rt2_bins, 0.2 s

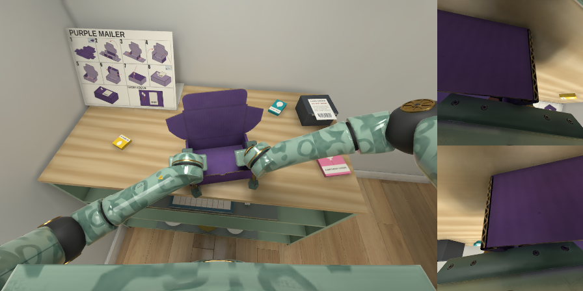R 495 -104 822, 62 2 -79, -15 98 -9, 22. L 464 107 822, 60 14 -79, -13 99 8, 22. Base. Head 0 55. Camera 121 0 1399, 58 0 -82, 0 -100 0

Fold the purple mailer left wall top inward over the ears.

0 125 127 147 124 135 126 110 125 127 147 126 134 127 112 128 128 128 128 128
